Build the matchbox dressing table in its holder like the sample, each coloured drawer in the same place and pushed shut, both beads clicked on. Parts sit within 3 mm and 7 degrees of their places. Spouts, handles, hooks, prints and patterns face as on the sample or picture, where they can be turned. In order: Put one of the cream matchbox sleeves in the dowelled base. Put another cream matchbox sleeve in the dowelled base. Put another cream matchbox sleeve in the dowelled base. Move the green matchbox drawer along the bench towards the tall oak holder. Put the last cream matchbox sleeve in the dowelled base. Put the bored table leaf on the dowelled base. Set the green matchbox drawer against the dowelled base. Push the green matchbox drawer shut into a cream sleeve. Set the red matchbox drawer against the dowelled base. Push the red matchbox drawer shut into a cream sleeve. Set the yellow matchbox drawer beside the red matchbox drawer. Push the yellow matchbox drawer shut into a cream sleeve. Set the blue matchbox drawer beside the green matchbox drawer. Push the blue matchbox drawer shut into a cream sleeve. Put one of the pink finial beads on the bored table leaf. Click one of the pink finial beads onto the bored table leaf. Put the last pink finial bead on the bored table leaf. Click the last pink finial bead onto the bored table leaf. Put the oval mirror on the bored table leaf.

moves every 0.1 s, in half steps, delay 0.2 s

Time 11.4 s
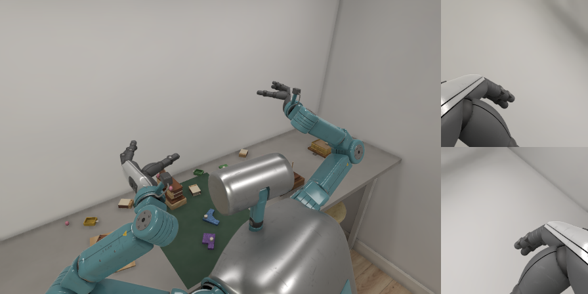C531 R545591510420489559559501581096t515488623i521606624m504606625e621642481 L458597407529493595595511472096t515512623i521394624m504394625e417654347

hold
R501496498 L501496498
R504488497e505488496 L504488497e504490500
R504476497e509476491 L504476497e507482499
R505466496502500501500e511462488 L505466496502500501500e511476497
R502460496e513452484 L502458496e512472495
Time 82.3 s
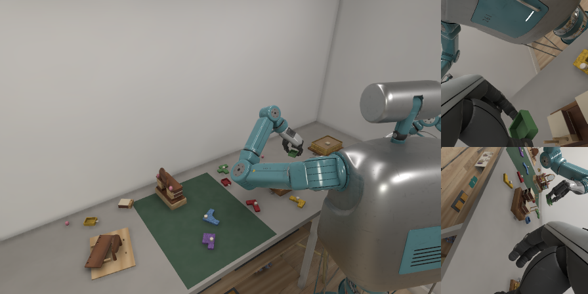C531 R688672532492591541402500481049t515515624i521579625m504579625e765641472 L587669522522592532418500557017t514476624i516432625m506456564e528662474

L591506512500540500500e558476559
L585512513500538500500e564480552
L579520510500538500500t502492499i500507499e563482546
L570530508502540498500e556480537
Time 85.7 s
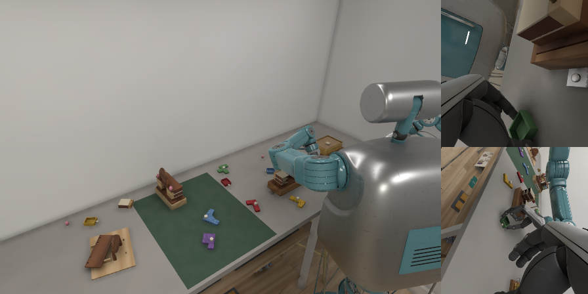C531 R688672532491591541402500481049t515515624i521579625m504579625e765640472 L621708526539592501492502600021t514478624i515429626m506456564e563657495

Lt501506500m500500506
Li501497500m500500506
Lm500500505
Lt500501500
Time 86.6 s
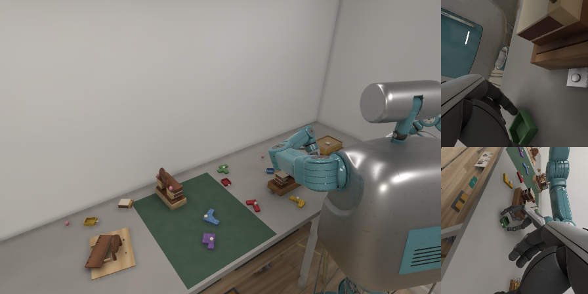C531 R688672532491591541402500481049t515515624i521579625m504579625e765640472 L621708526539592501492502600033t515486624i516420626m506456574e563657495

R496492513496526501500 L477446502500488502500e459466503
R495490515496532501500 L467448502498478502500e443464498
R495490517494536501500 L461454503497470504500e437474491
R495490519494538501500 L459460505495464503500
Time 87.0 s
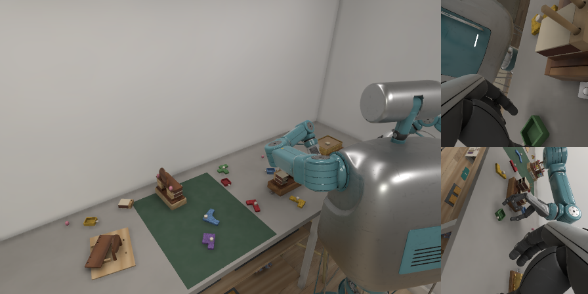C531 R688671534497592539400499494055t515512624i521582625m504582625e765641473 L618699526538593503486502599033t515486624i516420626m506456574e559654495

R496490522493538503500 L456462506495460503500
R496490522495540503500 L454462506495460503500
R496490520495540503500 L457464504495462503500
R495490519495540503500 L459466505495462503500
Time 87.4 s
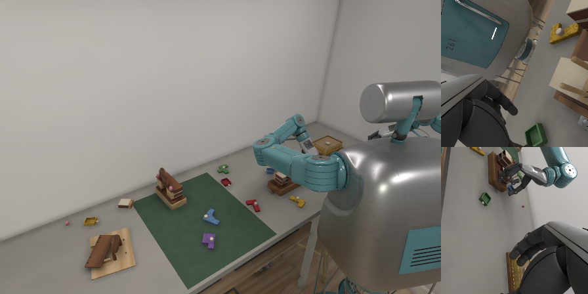C531 R687669538506594535402498521055t515512624i521582625m504582625e763644477 L609691528533594510461504592033t515486624i516420626m506456574e546650492

R496490522495538505500 L460468507496460501500
R496490522495538505500 L462470505496460501500
R496490522495540505500 L465472504494462501500
R496490520495540505500 L469474505494462501500
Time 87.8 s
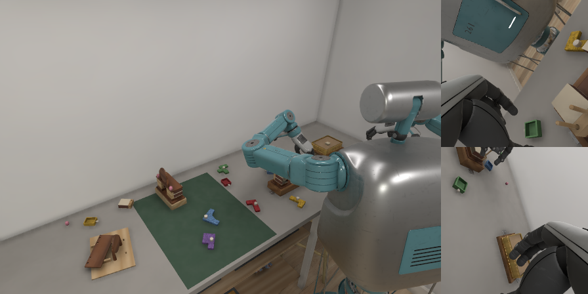C531 R687667543512595529412496548055t515512624i521582625m504582625e759648482 L600684529528595516437505577033t515486624i516420626m506456574e535648487

R496490520495540505500 L473476505494460501500
R496488522497538506500 L475478504496460501500
R496488522497538506500 L477482502496462501500
R496490520497538506500 L481484503494462499500
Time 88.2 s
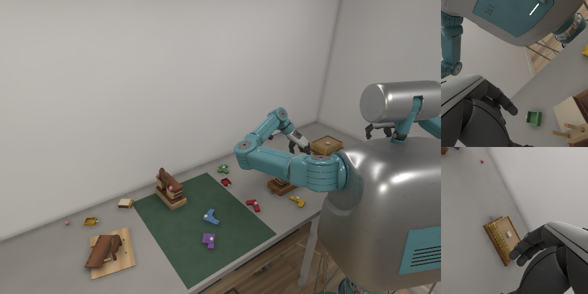C531 R686665546516596521430496571055t515512624i521582625m504582625e754651489 L593679530522596519417508556033t515486624i516420626m506456574e527646481

R496490520499540506500 L483486503494460499500
R498490522499540506500 L485486503494460499500
R498490522499538506500 L486488501494460499500
R498490520499538506500 L487488502494462497500
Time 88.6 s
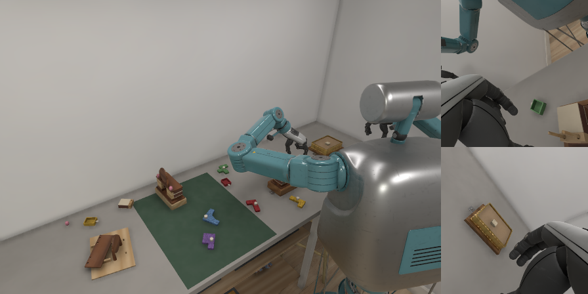C531 R686663551516598514456494589055t515512624i521582625m504582625e746653497 L589675531515597521404509527033t515486624i516420626m506456574e520645474

R496490520499538506500e470494529 L486488501496462497500
R496490520501540506500e477480526 L485488503496460497500
R498490520501540504500e486468524 L485488503494460497500
R498490520501538504500e488460524 L486488501494462497500
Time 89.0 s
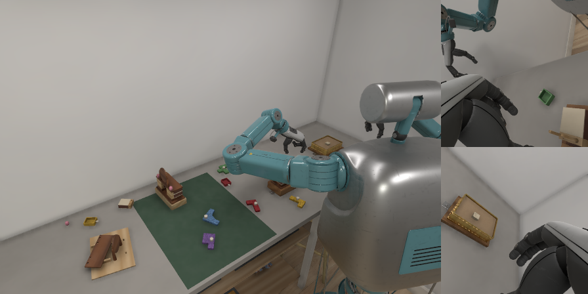C531 R685661555515598509479494598055t515512624i521582625m504582625e741653502 L586673531511597521401511502033t515486624i516420626m506456574e516644470

R498490520501538506500e488462522 L486488501496462497500
R496490520503538507500e486462522 L486488501496460497500
R497490518503540507500e484462522 L487488502495460495500
R498490520503540507500e482462521 L486488501495460495500
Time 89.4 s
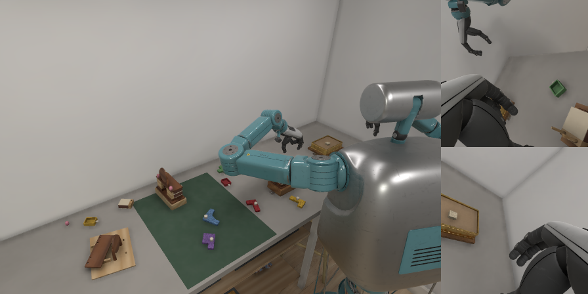C531 R685659559513599506507493599055t515512624i521582625m504582625e738646507 L583670532507598521404513474033t515486624i516420626m506456574e512641465

R498490520503538507500e480462519 L485488503497462495500
R498490520503538505500e478462518 L485488503499462496500
R496490520505538505500e476454518 L485488503499460494500
R496490520505538505500e481444515 L486488501497460493500
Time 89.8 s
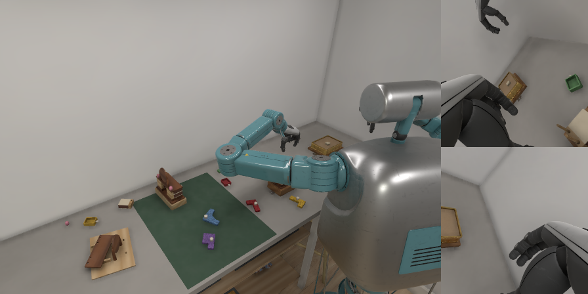C531 R684657563511599505535492593055t515512624i521582625m504582625e734638511 L580668532505598520416514448033t515486624i516420626m506456574e509639461

R497490518505538505500e479440513 L486488501497460495500
R499490518505538505500e478444510 L486488501497460495500
R499492516505534505500e478454508 L487486504499460494500
R500492514504528503500e476462508 L485488503499460494500
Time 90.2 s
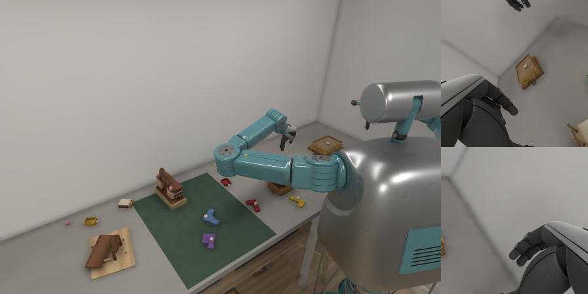C531 R683655567509599506563490577055t515512624i521582625m504582625e728624515 L576665533502598519438516424033t515486624i516420626m506456574e508637457

R498494510502522500500e479470506 L486488501501462494500
R499496508502516500500e483480505 L486488501501462494500
R499498504502510502500e491490503 L486488501501460494500
L487488504499460494500
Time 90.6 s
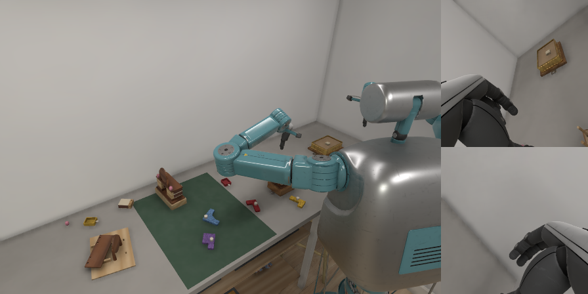C531 R683654569508599506574490566055t515512624i521582625m504582625e725619516 L574663533502598520459519411033t515486624i516420626m506456574e507636457

R500500500500500500500 L487488502501462494500
L487488502501464496500
L487490502501468496500
L491492503501474496500
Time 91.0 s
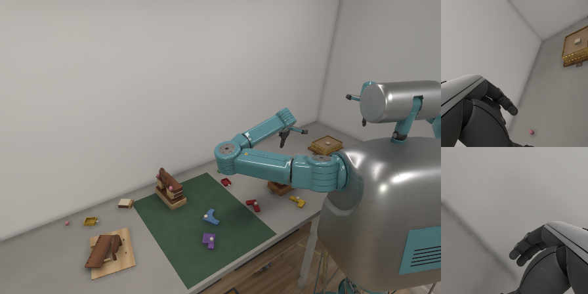C531 R683653570508599507576490564055t515512624i521582625m504582625e724618516 L571660534500598520486520403033t515486624i516420626m506456574e508636459

L492494501500478498500e504492511
L492494501502480498500
hold
L500498500500496500500
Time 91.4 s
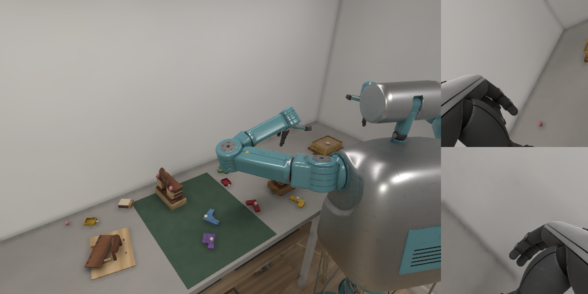C531 R683653570508599507576490564055t515512624i521582625m504582625e724618516 L568658534499598521505521402033t515486624i516420626m506456574e510635462

L500500500
hold
hold
hold
B500501501
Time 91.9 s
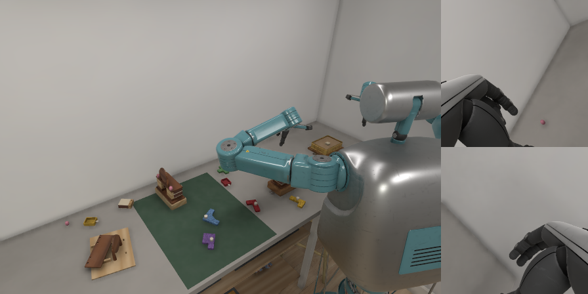C531 R683653570508599507576490564055t515512624i521582625m504582625e724618516 L568658534498598521508521403033t515486624i516420626m506456574e510635463

B500504503
B500510507
B500517513
B499524519
B499530524
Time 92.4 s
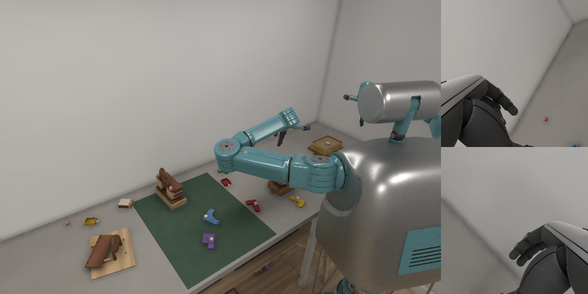C531 R678653570508599507575490565055t515512624i521582625m504582625e721618517 L564658532498598521510521403033t515486624i516420626m506456574e508635461

B499536529
B499542534
B498548538
B498553541
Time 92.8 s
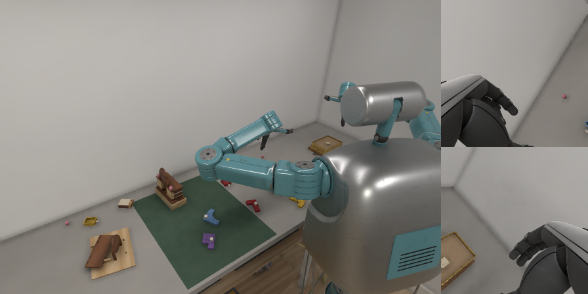C531 R652653570507599507570490571055t515512624i521582625m504582625e701618520 L541658523496598521517521404033t515486624i516420626m506456574e492635449

B498558545
B497561549
B497564551
B497567553
